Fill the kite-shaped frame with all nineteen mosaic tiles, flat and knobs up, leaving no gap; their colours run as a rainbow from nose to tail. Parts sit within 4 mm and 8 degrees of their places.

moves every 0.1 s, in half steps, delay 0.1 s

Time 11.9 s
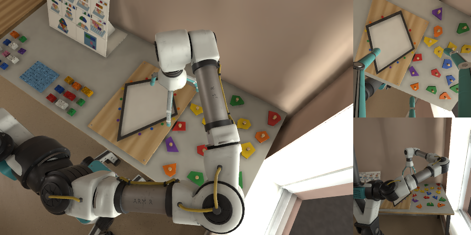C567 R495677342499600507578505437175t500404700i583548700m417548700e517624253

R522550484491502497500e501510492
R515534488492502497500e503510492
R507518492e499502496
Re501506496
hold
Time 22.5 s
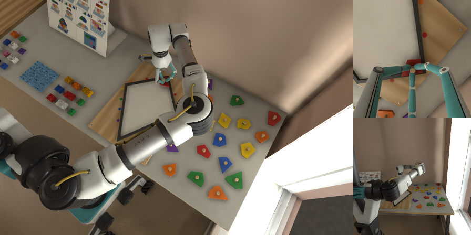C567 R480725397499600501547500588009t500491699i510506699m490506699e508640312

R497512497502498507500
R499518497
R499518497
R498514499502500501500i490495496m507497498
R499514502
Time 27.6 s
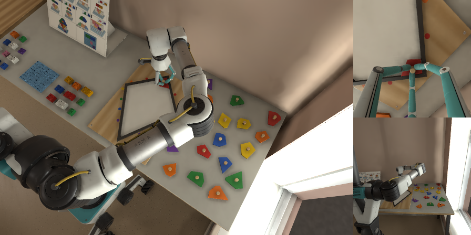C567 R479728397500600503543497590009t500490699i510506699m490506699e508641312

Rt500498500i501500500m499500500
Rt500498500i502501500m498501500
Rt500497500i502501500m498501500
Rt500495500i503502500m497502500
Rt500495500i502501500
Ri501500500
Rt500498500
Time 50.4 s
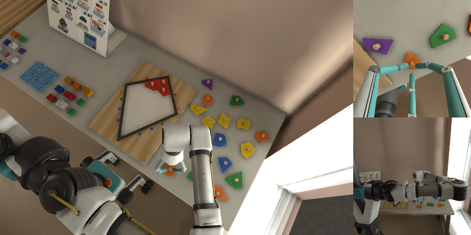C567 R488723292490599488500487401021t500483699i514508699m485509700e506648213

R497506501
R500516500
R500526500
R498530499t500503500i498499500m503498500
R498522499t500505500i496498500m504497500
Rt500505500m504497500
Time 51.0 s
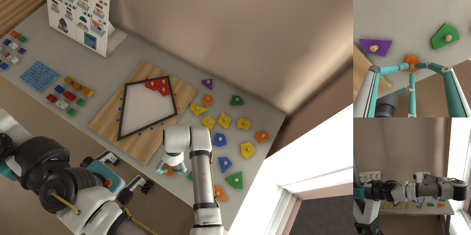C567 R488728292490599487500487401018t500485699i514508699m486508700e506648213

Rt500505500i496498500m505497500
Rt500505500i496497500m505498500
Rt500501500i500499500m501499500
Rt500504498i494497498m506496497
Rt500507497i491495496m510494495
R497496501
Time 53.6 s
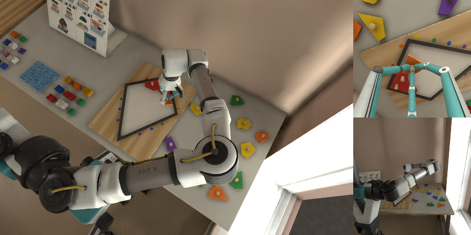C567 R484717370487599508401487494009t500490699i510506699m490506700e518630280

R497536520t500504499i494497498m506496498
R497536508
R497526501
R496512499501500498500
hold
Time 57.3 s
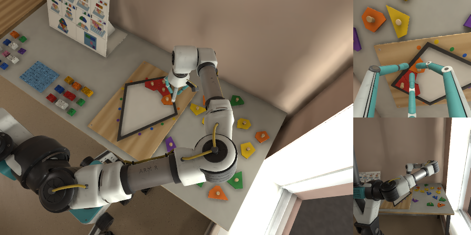C567 R497717373487599509412492454021t500483699i515509699m485508700e518633280

R604498503504386487500
R604498503503384484500
R600498504501388484500
R594502502502394482500
R578510501501410484500
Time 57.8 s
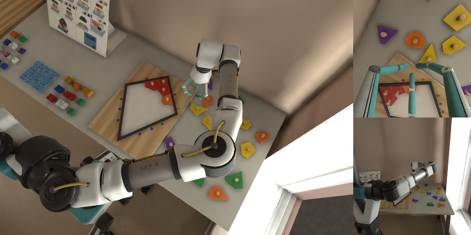C567 R520717374492600502475500403021t500483699i515509699m485508700e518635284

R563520502501426485500
R542526501499450489500
R525528500498468493500
R511520499499484496500
hold
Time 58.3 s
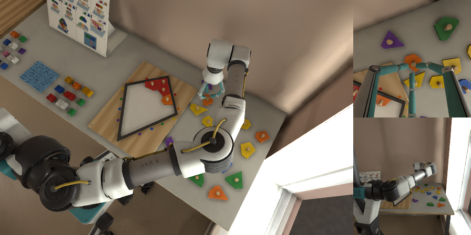C567 R532722374499600500518500402021t500483699i515509699m485508700e518638286

hold
R498498499
hold
hold
R496508499
R496518499
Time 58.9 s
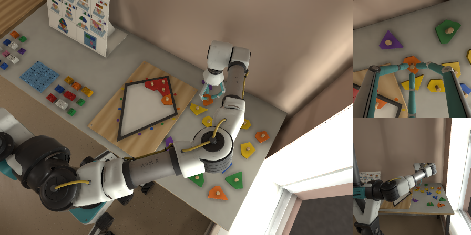C567 R532723374500600500520500402021t500483699i515509699m485508700e518638286

R496528499
R498530499t500503500i498498500m504498499
R498522499t500505500i496497500m506497499e499508504
Rm505497500
Rt500505500i496498500m504498500
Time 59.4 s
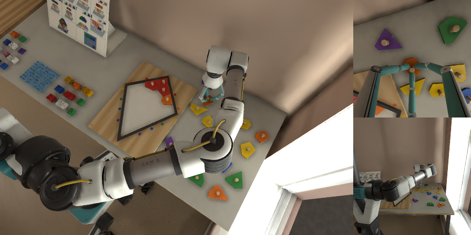C567 R533729374500600500520500402012t500487699i512506699m490506699e518640287

Rt500505500i496498500m504498500
Rt500501499i497499499m503499499
Rt500505498i492495497m508495497
Rt500506497i491494496m510494496
R496494499m509495496
R496482499i492496497
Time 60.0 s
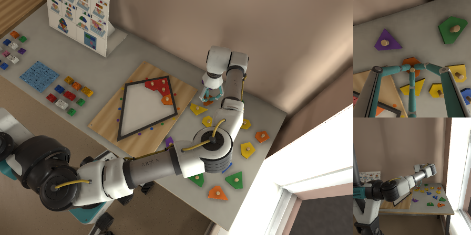C567 R532729374500600500520500402009t500489699i510506699m491505700e518640287

R496466501500502500500
R492448499500506500500m508495497
R485440501500512500500
R472440501500528500500
R457448502500546500500
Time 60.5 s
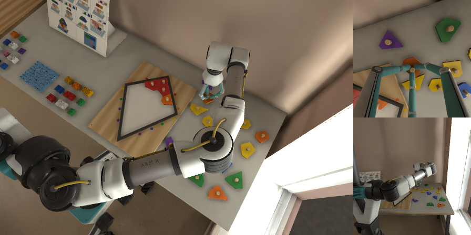C567 R531721374500600500516500401009t500489699i510506699m491505699e518636286

R437462504500568500500
R422474506498586499500
R409486507498602499500e494482511
R401492507500610500500i491495496e494480513
R396494507500614500500e493482515
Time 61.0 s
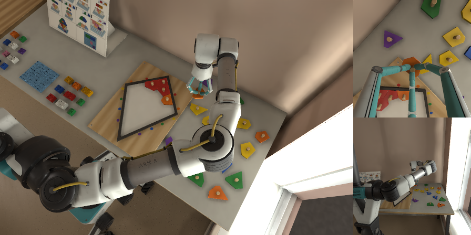C567 R517715375500600500460500409009t500489699i510506699m491505699e517631287

R395496505499616502500e492482518
R396498507499618502500
R396498507499618502500
R396498507500618500500
R396498507500616500500
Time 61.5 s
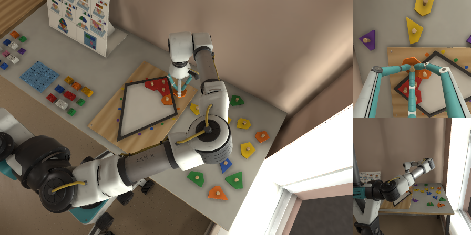C567 R495714377500600500404500471009t500489699i510506699m491505699e514626292

R401500507500612500500e484482535
R407502507499606502500e481480538
R420506505499592502500
R434514503499574502500
R455524502500550500500
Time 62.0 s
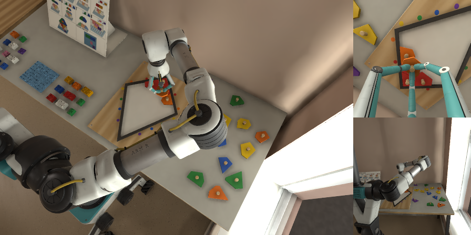C567 R476715379500600500411500546009t500489699i510506699m491505699e510622300

R472532501500532500500
R485538501
R492538499
R496526499
R498512499
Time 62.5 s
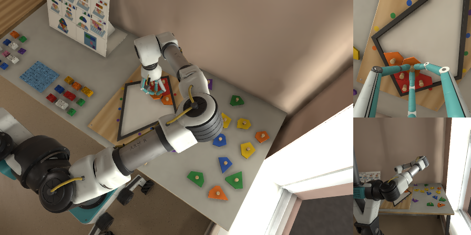C567 R471723379500600500421500562009t500489699i510506699m491505699e510625303

hold
hold
hold
R498500499503500499500
R498504499504500499500
R498508499504500499500
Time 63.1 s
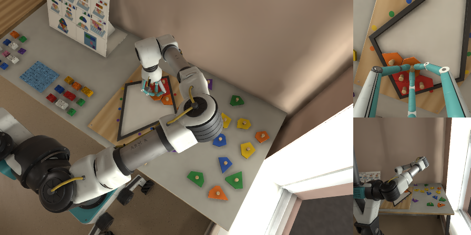C567 R471724379500600501421500562009t500489699i510506699m491505699e510625303

R498512499i492495497
R499512502
R501510503
R501504503
hold
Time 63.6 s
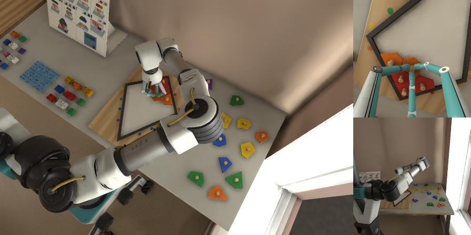C567 R471727379500600502421499562009t500489699i510506699m491505699e510627303

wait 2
Rt500503499i496497498m504497498
Rt500501500i500500501m500500501
Rt500499500i501501500m499501500
Rt500498500i501501500m499501500
Rt500497499i502501499m498501499
Rt500497500i502501500m498501500
Ri503501500m496502500
Rt500498501i502501500
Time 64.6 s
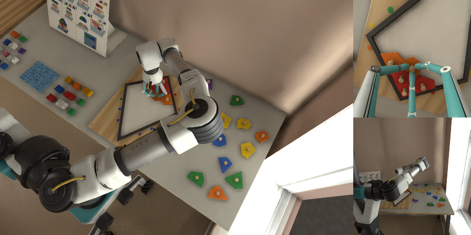C567 R471727379500600502421499562016t500485699i513507699m488507699e510627303

R498490499
R498474499
R501460498t500499500
R508454496500502500500i500501500
R523458487498506499500
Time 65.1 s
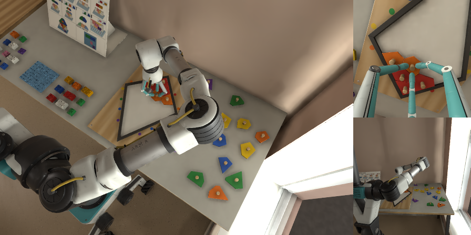C567 R472723379500600502421499562021t500483699i515508699m485508700e510625301

R547466478499510497500
R575474466497514497500e519492443
R603482452496518494500e521492431
R625490443496522494500
R637492438496526492500
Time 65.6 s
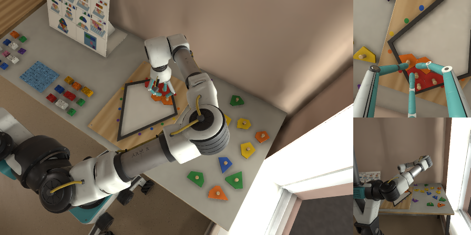C567 R486717373502600500427501569021t500483699i515509699m485508700e514622289

R642496434494528492500
R644496434494528492500
R644498434494528492500e513514437
R644498434497526491500e510512440
R644498434497526491500e506508449
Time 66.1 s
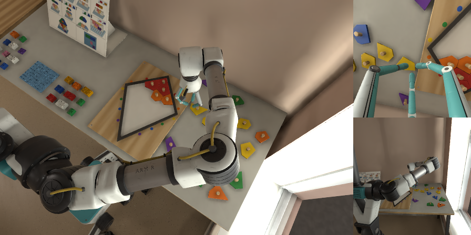C567 R518717359507600496443507582021t500483699i515509699m485508700e518625273

R642496434497528491500
R644496436495528490500
R644498436495528490500
R644498434497526491500
R642498434497526489500e506532483
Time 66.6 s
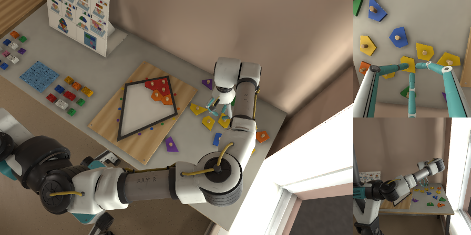C567 R550717345511599492461512591021t500483699i515509699m485508700e519628265

R642498434497526489500
R637500436497526489500
R625506443497524489500
R604514453499520489500
R578522463499514491500
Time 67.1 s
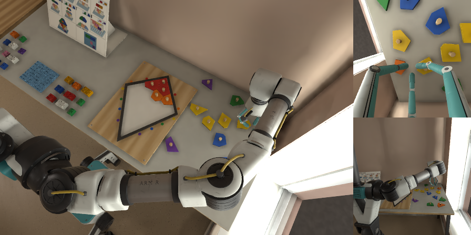C567 R580718331515598488480515597021t500483699i515509699m485508700e520633266

R550528477500510494500
R526522485
R508512494
R501502498
hold
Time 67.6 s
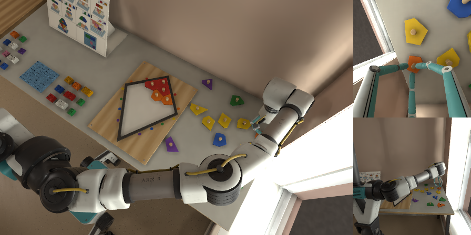C567 R589723327517598487486516598021t500483699i515509699m485508700e520636267

hold
R497506501
R499516502
R499526502
R497530501t500503500i498499500m503499500
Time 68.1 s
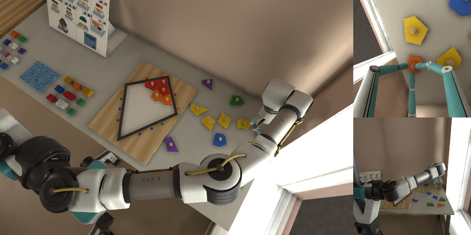C567 R590726327518597487486516598021t500483699i515509699m485508700e520637268

R496520501t500505500i496498500m505498500
R496508501t500505500m505498500
Rt500505500i496497500m504497500
Rt500505500i496497500m504497500
Rt500501499i499499499m502498499
Rt500505498i494496498m507496497
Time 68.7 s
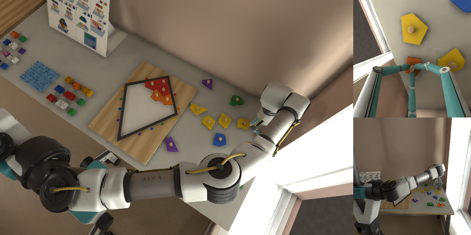C567 R590729327518597487486516598011t500488700i511507699m490506700e520638269

Rt500507497i492495496m509495496
R496494499
R496482499
R496466501
R491448503500496500500
R479438506500492500500
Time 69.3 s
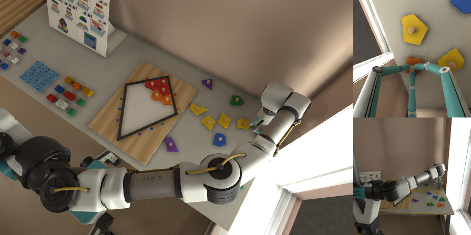C567 R590726327518597487486516598010t500489699i510506699m491506699e520637268

R457440515498482499500e495468484
R433448524498470499500
R403460537498456499500
R379472548499444502500
R360484554499436502500
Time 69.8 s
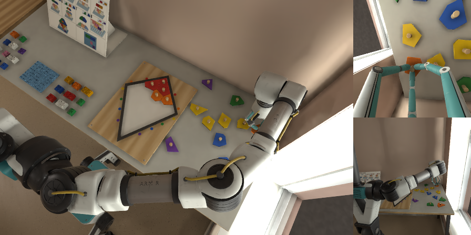C567 R578715333521597490466517593010t500489699i510506699m491506699e519630261

R352492558499432502500
R349496559499430502500e497490489
R349496559499430502500
R349496561499428502500
R349498561499428502500
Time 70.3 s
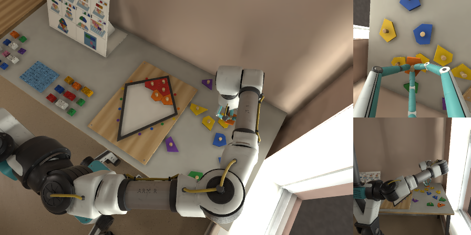C567 R547714346523597501425517564010t500489699i510506699m491506699e518628258

R351498560501430503500e499492527
R351498560501430503500
R351498560499430502500
R351498562499428502500
R351498562499428502500e495492564
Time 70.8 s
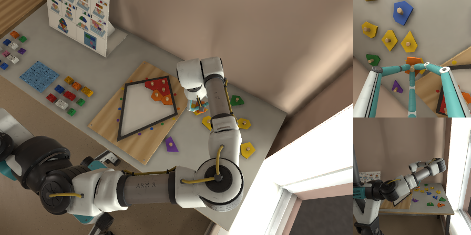C567 R515714360519597512403517518010t500489699i510506699m491506699e518625268

R351498560501428503500e492490567
R351498560502430501500e490492573
R353498561502430501500e485494582
R355500561500430500500e483500587
R362502559499434502500e478502590
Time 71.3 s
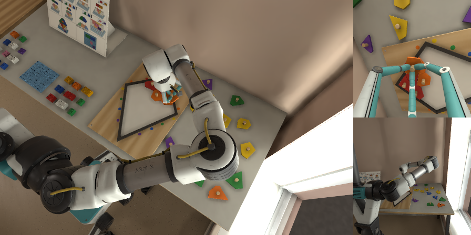C567 R483715374510597520407517466010t500489699i510506699m491506699e515622285

R380508550499442502500
R404514542501454503500
R432524526502468501500
R457532515502480501500
R478538508
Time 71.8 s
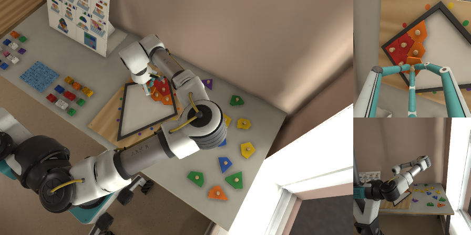C567 R461718384502598522425516435010t500489699i510506699m491506699e511624300

R491538503
R496526501
R498512499
hold
hold
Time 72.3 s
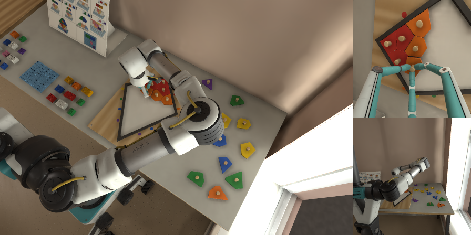C567 R459724384501597522427516433010t500489699i510506699m491506699e511627302

hold
R496500501497500501500
R496502501495500503500
R496506501495500503500
R497510501
R498510499
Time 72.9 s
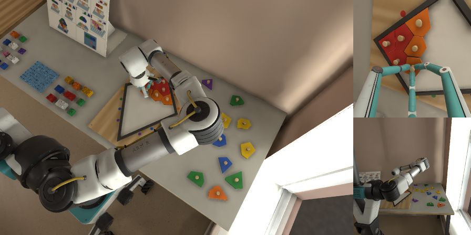C567 R459725384500598520427514433010t500489699i510506699m491506699e511628303

R500510500
hold
hold
hold
Rt500504499i494497498m507497498
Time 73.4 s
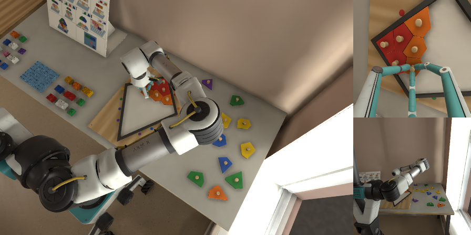C567 R459727384500598520427514433012t500487699i512507699m490506700e511629303

Rt500501499i498499499m502499499
Rt500499500i501500500m499500500
Rt500499500i501501500m499501500
Rt500498500i502501500m498501500
Rt500498500i502501500m498501500
Rt500497500i503501500m497501500
Rt500497500i502501500m497502500
hold
Rm498501500
R497496501
R497482501
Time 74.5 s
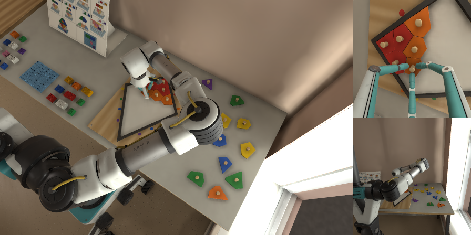C567 R459727384500598520427514433021t500483699i515508699m485509700e511629303

R498466499e501484490
R501456492e501478484
R506456483
R520464465498500499500
R535470444496500499500
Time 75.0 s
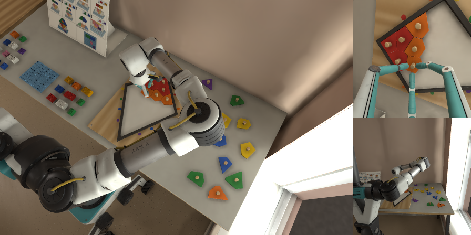C567 R461720382500598520427514433021t500483699i515508699m485509700e512625299

R554478415
R568486392494500498500e533504376
R577492376494500498500e529508356
R579496370492500497500
R579498370
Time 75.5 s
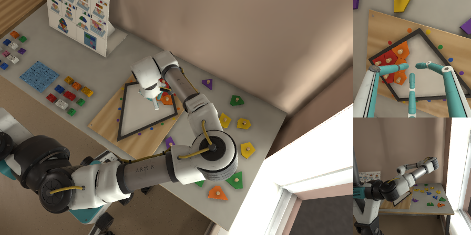C567 R476717360501599517427512433021t500483699i515508699m485509700e518626272

R582498369493502496500
R582498369493502496500
R582496369493500496500
R581498371492500497500
R581498371492500497500
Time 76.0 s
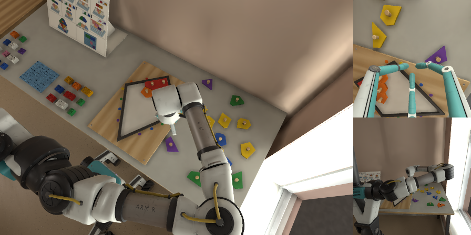C567 R494717331503599513427511432021t500483699i515509699m485509700e516636237

R581498371493500496500
R582498369493500496500
R582498369493500496500e428570375
R582498369493502496500e423574390
R582498369493502496500e423572403
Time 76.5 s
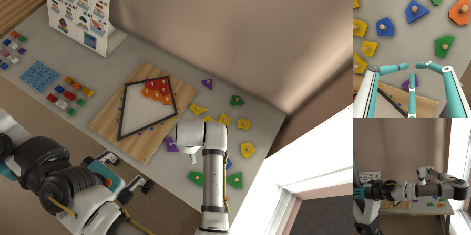C567 R512717303505599509427510432021t500483699i515509699m485509700e502650208

R579498370492500497500e426564418
R579500370492500497500e429560434
R577502376492500497500
R568510392493500496500
R553520410
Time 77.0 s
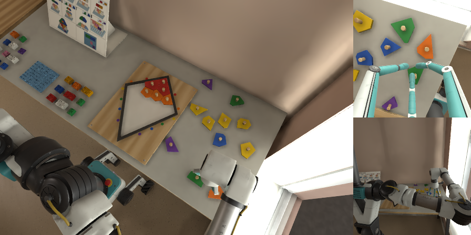C567 R530718276507600505427509432021t500483699i515509699m485509700e487662193

R537528441
R523528463
R508520482e489512494
hold
hold
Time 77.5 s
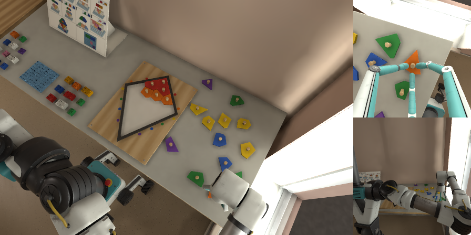C567 R535723267508600504427508432021t500483699i515509699m485509700e483665190

hold
hold
R498506499
R498518499
R498528499
R497530501t500502501i498499501m503498500
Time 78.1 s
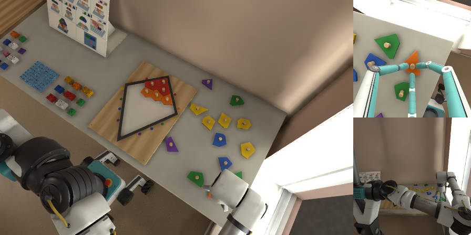C567 R535725267508600504427508432021t500483699i515509699m485509700e482665189

R497520501t500504501i497498501m505497500
Rt500505500i496498500
R498500499t500506500i495497500m505497500
Rt500506500i495497500m505497500
Rt500501499i498499499m502499499
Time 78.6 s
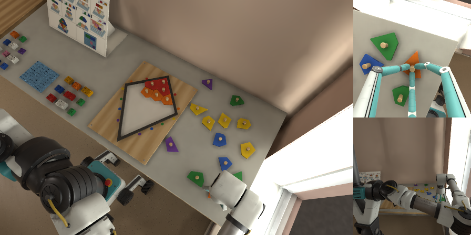C567 R535729267508600504427508432011t500488700i511506700m490506700e482665189

Rt500505498i493496497m507496497
Rt500507496i490494495m510494495
R497494501i491495496m509495496
R497482501
R497466501
R492450506498496499500e510498508
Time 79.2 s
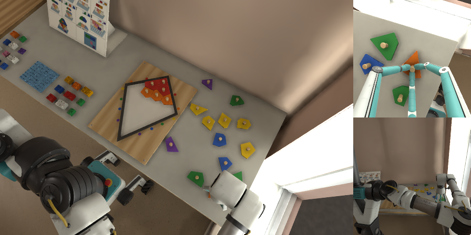C567 R535728267508600504427508432009t500489699i510506699m491505699e482665189

R485442514498488499500
R473440535500472500500
R458448556500456500500
R440460583500434500500e540476530
R425474604500416500500e553466543
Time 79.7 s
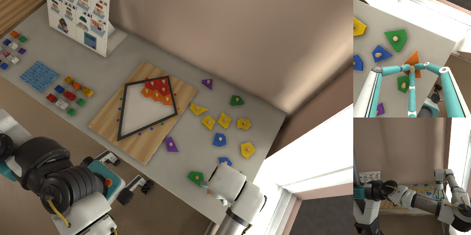C567 R531717274508600505441508420009t500489699i510506699m491505699e487662193

R414484617500404500500e561460556
R410494624499400502500
R409496626499398502500
R407496625502398501500
R407498627502396501500
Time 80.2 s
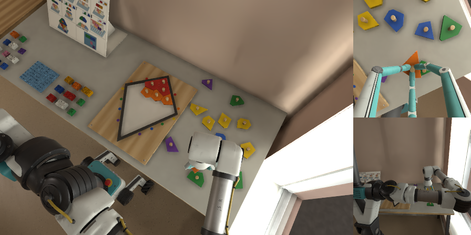C567 R513714299503600507508507401009t500489699i510506699m491505699e503649209

R407498627501396503500
R409498628501396503500e564430637
R409498628501398503500
R411498628502398501500
R409498628502398501500
